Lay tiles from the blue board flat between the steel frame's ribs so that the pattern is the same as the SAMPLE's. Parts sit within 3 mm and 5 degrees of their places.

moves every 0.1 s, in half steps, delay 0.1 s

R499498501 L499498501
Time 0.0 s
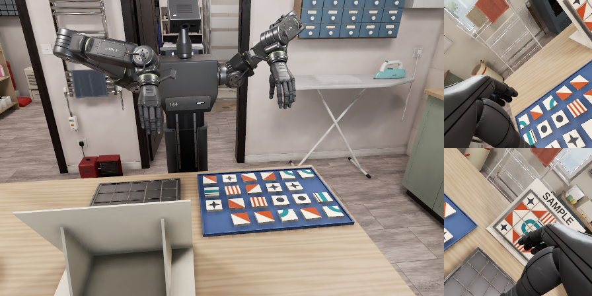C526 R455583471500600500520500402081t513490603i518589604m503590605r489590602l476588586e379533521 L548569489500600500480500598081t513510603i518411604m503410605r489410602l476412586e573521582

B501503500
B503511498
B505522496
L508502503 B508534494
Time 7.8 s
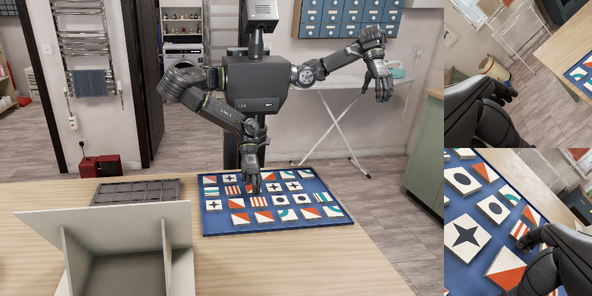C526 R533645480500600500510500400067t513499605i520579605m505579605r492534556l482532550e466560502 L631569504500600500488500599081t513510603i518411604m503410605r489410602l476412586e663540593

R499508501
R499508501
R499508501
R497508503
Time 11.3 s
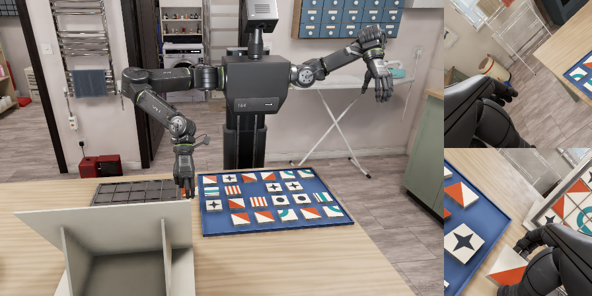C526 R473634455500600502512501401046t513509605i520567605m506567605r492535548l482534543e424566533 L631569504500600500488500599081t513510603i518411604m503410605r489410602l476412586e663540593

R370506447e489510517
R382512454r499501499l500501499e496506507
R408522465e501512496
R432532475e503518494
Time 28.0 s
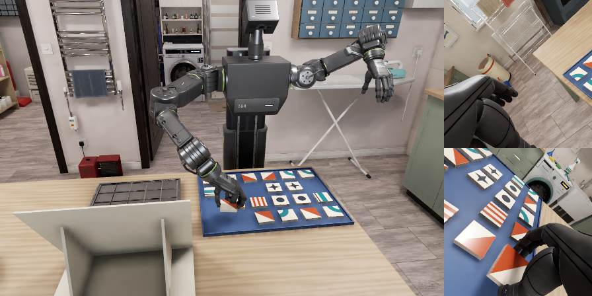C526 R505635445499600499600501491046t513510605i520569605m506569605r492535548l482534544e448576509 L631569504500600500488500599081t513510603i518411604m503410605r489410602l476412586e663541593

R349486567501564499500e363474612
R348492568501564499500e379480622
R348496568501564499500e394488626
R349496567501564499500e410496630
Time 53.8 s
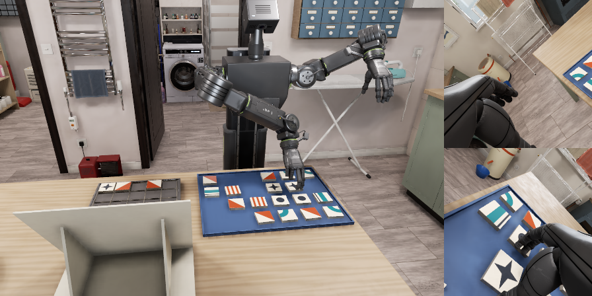C526 R570642485500600500517500401067t513499605i520579606m506579605r492534556l482533550e498563499 L631569504500600500488500599081t513510603i518411604m503410605r489410602l476412586e663540593

hold
hold
R499514501t500505500i500495500m500495500
R500526500t500511500i500490500m500489500
R500530500t500512500i500489500m500488500
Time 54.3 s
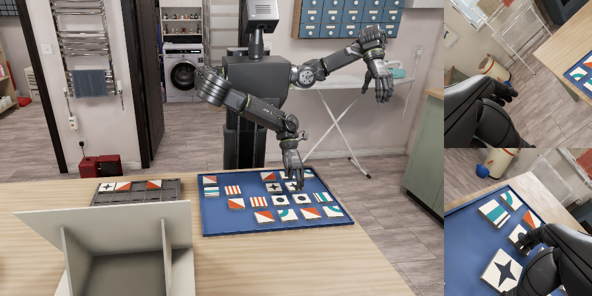C526 R569643484500600500517500401063t513501605i520577606m506577605r492534556l482533550e498564499 L631569504500600500488500599081t513510603i518411604m503410605r489410602l476412586e663540593

R499522501t500502500i499500500m500499500
R499512501t500507500i499497500m500497500r500500499l501500499
Rt500508499m500497499r500500497l501500498
Rt500510499i500495499m499495499
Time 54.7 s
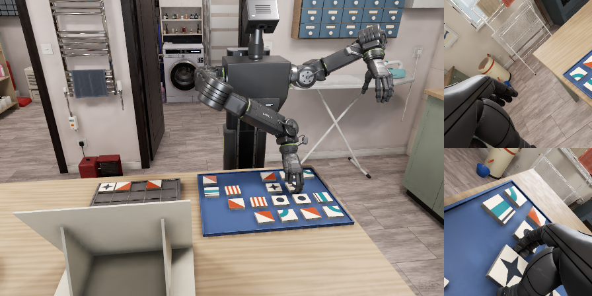C526 R570646484500600500517500401049t513509605i520571606m506570605r492534555l482533549e499566499 L631569504500600500488500599081t513510603i518411604m503410605r489410602l476412586e663540593

Rt500510499i500494500m499493499l500500498
Rt500512499i500493499m500492499r500500498l500500498
R497498503m500492499r500500498
R497486503r500500498l500500498
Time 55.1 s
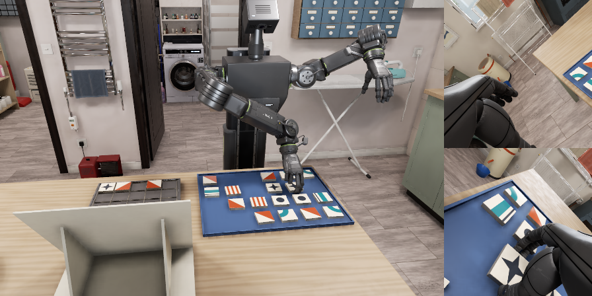C526 R570646484500600500517500401046t513511604i520569605m505569605r492533552l482533547e499566499 L631569504500600500488500599081t513510603i518411604m503410605r489410602l476412586e663540593

R494472500r500500498
R477450494e476462502
R455438486r500500498l500501498e451450502
R421440475e418448503
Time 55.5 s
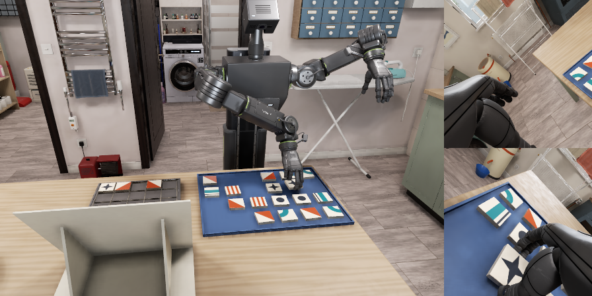C526 R568642484500600500517500401046t513510605i520568605m505568605r492533550l482533545e498564499 L631569504500600500488500599081t513510603i518411604m503410605r489410602l476412586e663540593

R391452465500502500500e391456507
R364468455t501513499r499501499l500501499e370468515
R350480450e357476525
R341488447501502501500e353486535
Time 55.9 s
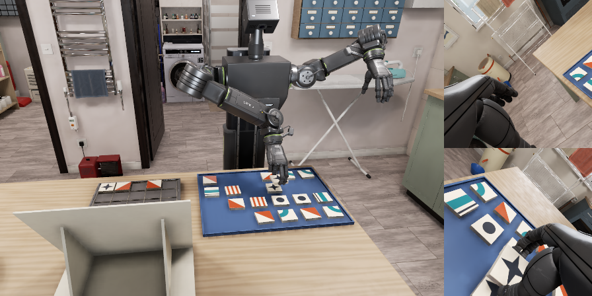C526 R551634478500600499516499401046t513510605i520568605m505568605r492534548l482535544e482556500 L631569504500600500488500599081t513510603i518411604m503410605r489410602l476412586e663540593

R339492447e357492544
R339496447500504500500t501513498r500501499e356510554
R339496447e357528564
R337500448500504500500e363546573
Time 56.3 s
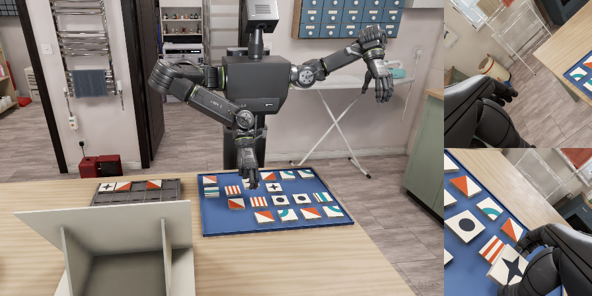C526 R522633468500600500515500401046t513510605i520568605m505568605r491535548l482535543e452556509 L631569504500600500488500599081t513510603i518411604m503410605r489410602l476412586e663540593

R336500447e382538577
R336500447e396540580
R339500447500502500500e413534577
R339502447e430528571
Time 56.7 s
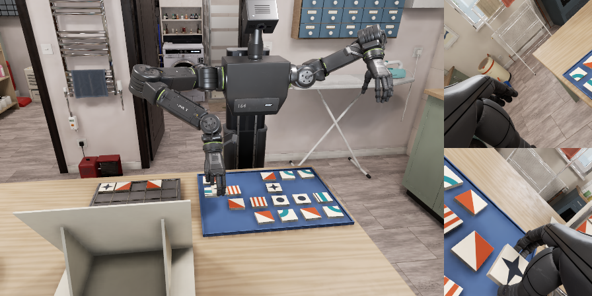C526 R500633460500600500514500401046t513510604i520568605m505568605r491535547l482535543e437561518 L631569504500600500488500599081t513510603i518411604m503410605r489410602l476412586e663540593

R341504447499504501500e446518560
R351508451e459518550
R367512455499504501500e472524534
R395524466
